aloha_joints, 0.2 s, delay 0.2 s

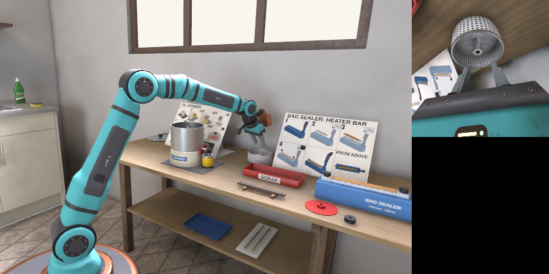R joints 3 22 84 1 43 0, 980 -46 109, 51 -2 -86, 5 100 1, 46. Base. Camera -78 -969 470, 59 77 -24, 80 -60 2
[0.051, 0.382, 1.472, 0.011, 0.746, -0.007, 0.42, 0.000, 0.000, 0.000]

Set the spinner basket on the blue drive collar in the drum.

[0.051, 0.410, 1.491, 0.011, 0.698, -0.008, 0.42, 0.000, 0.000, 0.000]
